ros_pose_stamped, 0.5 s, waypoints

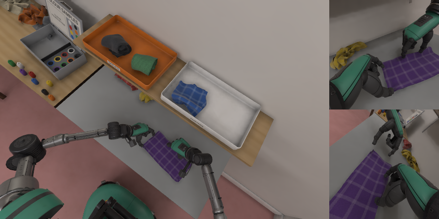R 549 -26 44, -2 3 -100, 17 98 3, 44, tips 15 6 124, 15 87 125, 6 43 74, -10 40 66, -21 39 60. L 511 122 60, -6 -45 -89, -99 15 -2, 44, tips 15 -6 124, 15 -87 126, 6 -44 75, -10 -40 66, -21 -39 59. Base. Camera 322 3 978, 38 15 -91, 58 -81 11
right_pose: {position: {x: 0.5487, y: -0.0260, z: 0.0445}, orientation: {x: -0.086, y: -0.996, z: -0.014, w: 0.009}}
right_gripper: {position: 0.0438}
right_thumb: {thumb_x: 0.0150, thumb_y: 0.0064, thumb_z: 0.1244}
right_index: {index_x: 0.0151, index_y: 0.0871, index_z: 0.1253}
right_middle: {middle_x: 0.0063, middle_y: 0.0433, middle_z: 0.0741}
right_ring: {ring_x: -0.0097, ring_y: 0.0400, ring_z: 0.0660}
right_little: {little_x: -0.0214, little_y: 0.0389, little_z: 0.0597}
left_pose: {position: {x: 0.5110, y: 0.1218, z: 0.0603}, orientation: {x: 0.630, y: -0.740, z: 0.159, w: 0.173}}
left_gripper: {position: 0.0444}
left_thumb: {thumb_x: 0.0152, thumb_y: -0.0061, thumb_z: 0.1245}
left_index: {index_x: 0.0151, index_y: -0.0871, index_z: 0.1256}
left_middle: {middle_x: 0.0065, middle_y: -0.0439, middle_z: 0.0745}
left_ring: {ring_x: -0.0098, ring_y: -0.0404, ring_z: 0.0657}
left_little: {little_x: -0.0214, little_y: -0.0388, little_z: 0.0594}
base: {forward: 0.0000, left: 0.0000, turn_left: 0.000}

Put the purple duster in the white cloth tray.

right_pose: {position: {x: 0.5561, y: -0.0136, z: 0.0357}, orientation: {x: -0.035, y: -0.999, z: 0.001, w: -0.004}}
right_gripper: {position: 0.0434}
right_thumb: {thumb_x: 0.0150, thumb_y: 0.0067, thumb_z: 0.1243}
right_index: {index_x: 0.0152, index_y: 0.0870, index_z: 0.1252}
right_middle: {middle_x: 0.0063, middle_y: 0.0427, middle_z: 0.0736}
right_ring: {ring_x: -0.0098, ring_y: 0.0400, ring_z: 0.0660}
right_little: {little_x: -0.0208, little_y: 0.0390, little_z: 0.0591}
left_pose: {position: {x: 0.5161, y: 0.1161, z: 0.0570}, orientation: {x: 0.652, y: -0.718, z: 0.162, w: 0.184}}
left_gripper: {position: 0.0439}
left_thumb: {thumb_x: 0.0151, thumb_y: -0.0062, thumb_z: 0.1245}
left_index: {index_x: 0.0152, index_y: -0.0877, index_z: 0.1255}
left_middle: {middle_x: 0.0065, middle_y: -0.0439, middle_z: 0.0746}
left_ring: {ring_x: -0.0098, ring_y: -0.0404, ring_z: 0.0655}
left_little: {little_x: -0.0209, little_y: -0.0390, little_z: 0.0592}
